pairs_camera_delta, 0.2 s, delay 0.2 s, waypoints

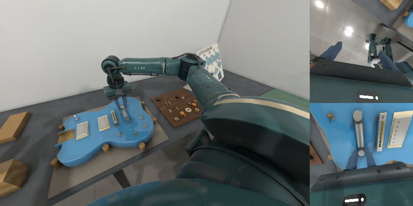R -167 16 538, 0 78 63, -81 37 -46, 24. L -440 164 -70, 0 78 63, 73 -43 53, 110. Base. Head -43 39. Camera 421, 0 -78 -63

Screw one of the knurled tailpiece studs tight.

R: position x=+0 y=-1 z=+0 rotation rx=+0.4 ry=-43.2 rz=-34.5 | L: position x=+0 y=+0 z=+0 | base forward=+0 left=+0 turn_left=+0.0 | head pan=+0.1 tilt=+0.0
